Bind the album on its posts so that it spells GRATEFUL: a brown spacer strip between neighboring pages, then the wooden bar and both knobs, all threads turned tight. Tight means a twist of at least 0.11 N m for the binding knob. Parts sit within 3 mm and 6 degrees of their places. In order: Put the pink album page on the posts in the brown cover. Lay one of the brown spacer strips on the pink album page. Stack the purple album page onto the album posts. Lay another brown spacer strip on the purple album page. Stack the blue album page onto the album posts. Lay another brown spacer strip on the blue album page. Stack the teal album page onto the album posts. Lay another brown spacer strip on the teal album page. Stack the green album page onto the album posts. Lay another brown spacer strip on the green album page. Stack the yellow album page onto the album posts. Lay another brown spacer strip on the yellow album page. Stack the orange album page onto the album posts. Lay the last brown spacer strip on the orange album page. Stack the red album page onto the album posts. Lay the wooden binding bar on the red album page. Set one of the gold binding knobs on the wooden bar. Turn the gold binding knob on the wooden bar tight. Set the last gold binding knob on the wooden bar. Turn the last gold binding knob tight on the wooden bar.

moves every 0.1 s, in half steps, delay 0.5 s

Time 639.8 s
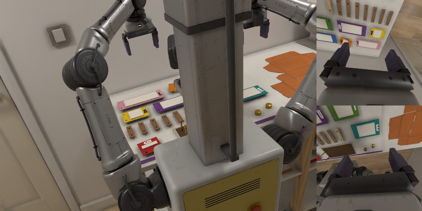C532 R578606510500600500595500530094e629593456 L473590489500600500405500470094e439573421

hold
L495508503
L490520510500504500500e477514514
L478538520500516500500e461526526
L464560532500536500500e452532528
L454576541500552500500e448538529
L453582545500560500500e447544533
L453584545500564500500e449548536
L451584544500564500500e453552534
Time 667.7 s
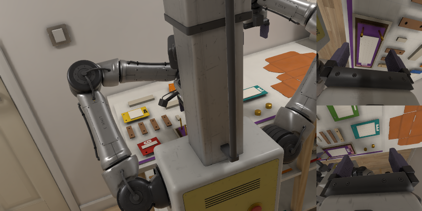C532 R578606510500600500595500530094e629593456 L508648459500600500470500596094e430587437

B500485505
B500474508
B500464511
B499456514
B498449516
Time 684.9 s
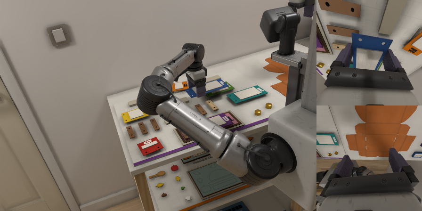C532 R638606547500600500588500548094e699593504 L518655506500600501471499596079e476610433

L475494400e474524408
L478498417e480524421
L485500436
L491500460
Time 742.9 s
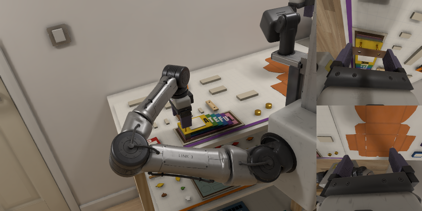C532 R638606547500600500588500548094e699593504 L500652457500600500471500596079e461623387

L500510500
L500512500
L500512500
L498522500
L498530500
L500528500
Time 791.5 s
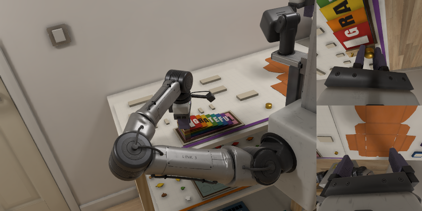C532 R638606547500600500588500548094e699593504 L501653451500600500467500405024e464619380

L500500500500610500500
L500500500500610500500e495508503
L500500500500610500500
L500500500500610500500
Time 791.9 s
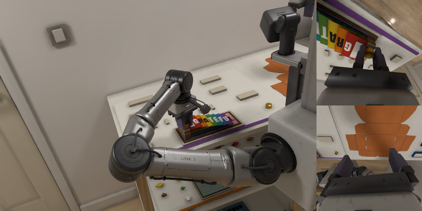C532 R638606547500600500588500548094e699593504 L501654451500600500408500460024e462622381

L500500500500610500500e497510506
L500500500500610500500
L500500500500610500500
L500500500500610500500e497508504
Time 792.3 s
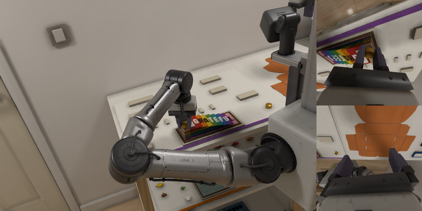C532 R638606547500600500587500548094e699593504 L501654451500600500409500541024e461624382

L500500500500610500500
L500500500500610500500
L500500500500610500500e497508506
L500500500500610500500
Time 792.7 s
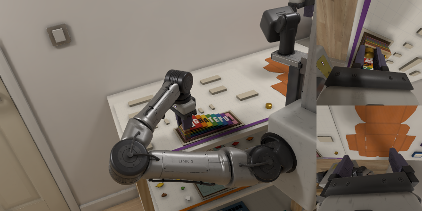C532 R638606547500600500588500548094e699593504 L501654451500600500469500595024e460627383

L500500500500610500500
L500500500500608500510e497508504
L500500500500592500507
L500500500500568500500
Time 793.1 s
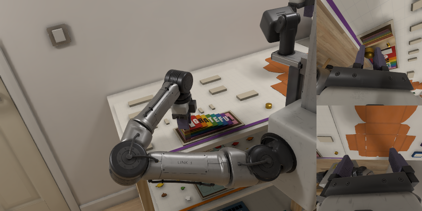C532 R638606547500600500588500548094e699593504 L501654451500600500550500587024e460629384

L500500500500512500500
L500500500500456500500
L500500500500418500500e503488492
L500500500500398500500
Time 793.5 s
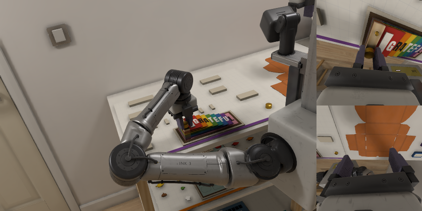C532 R638606547500600500588500548094e699593504 L501654451500600500597500523024e459631385

L500500498500390500500
L500500500500390500500e503490492
L500500500500390500500
L500500500500390500500
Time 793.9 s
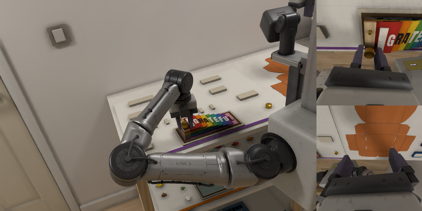C532 R638606547500600500588500548094e699593504 L501654451500600500596500527031e459630385

L500500500500390500500e503490494
L500500500500390500500
L500500500500390500500e505486495
L500500500500390500500
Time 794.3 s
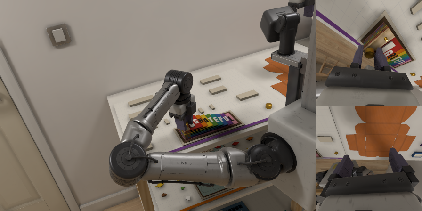C532 R638606547500600500588500548094e699593504 L501654451500600500545500589031e460628384

L500500500500390500500
L500500500500392500500e505488495
L500498500500390500500
L500500500500390500500
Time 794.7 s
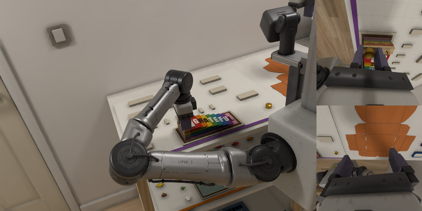C532 R638606547500600500588500548094e699593504 L501654451500600500463500593031e461626382

L500500500500390500500e507486495
L500500500500390500500
L500500500500390500500
L500500500500390500500e507484493
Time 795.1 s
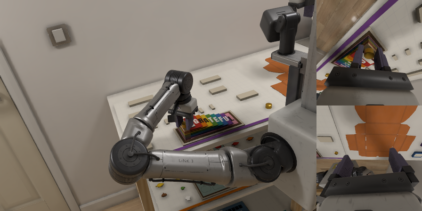C532 R638606547500600500588500548094e699593504 L501654451500600500407500536031e462624381

L500500500500390500500
L500500500500394500488
L500500500500408500500
L500498500500428500500e505488493
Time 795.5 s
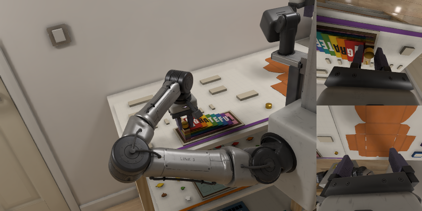C532 R638606547500600500588500548094e699593504 L501654451500600500411500454031e463621380

L500500500500460500500
L500500500500486500500
L500500500500498500492
hold
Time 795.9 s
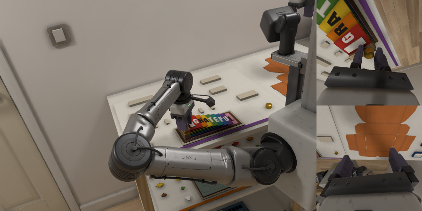C532 R638606547500600500588500548094e699593504 L501654451500600500472500404029e464619379

hold
hold
L500500500500530500500
L500500500500562500500
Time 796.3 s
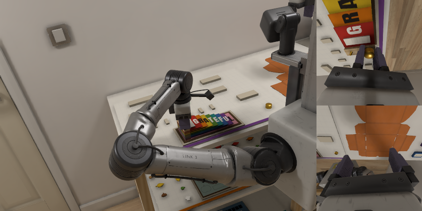C532 R638606547500600500588500548094e699593504 L501654451500600500498500400024e465617379

L500500500500586500500
L500500500500600500500e495510503
L500500500500608500500
L500500500500610500500
L500500500500610498500e495510503
L500500500500610498500
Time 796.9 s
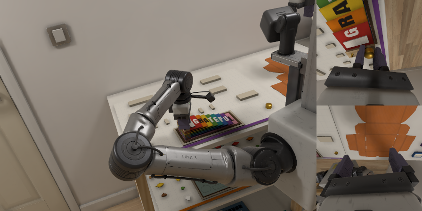C532 R638606547500600500588500548094e699593504 L501654451500600500458500409024e463620380

L500500500500610500500
L500500500500610500500e495512505
L500500500500610500500
L500500500500610500500
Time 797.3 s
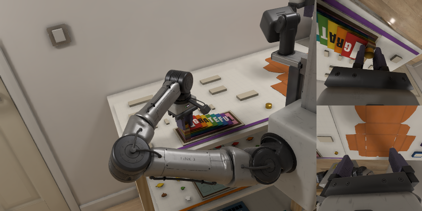C532 R638606547500600500588500548094e699593504 L501654451500600500409500460024e462622381

L500500500500610500500e497508504
L500500500500610500500
L500500500500610500500
L500500500500610500500e497506504
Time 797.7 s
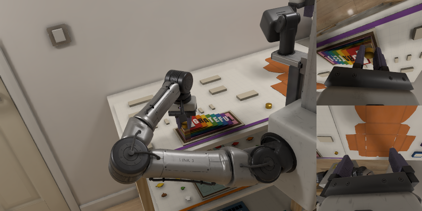C532 R638606547500600500588500548094e699593504 L501654451500600500414500550024e461625382

L500500500500610500500
L500500500500610500500
L500500500500610500500
L500500500500610500500e497508504
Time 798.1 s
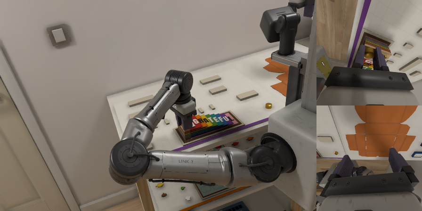C532 R638606547500600500588500548094e699593504 L501654451500600500479500598024e460627383

L500500500500610500500
L500500500500606500510
L500500500500592500507e497508504
L500500500500568500500
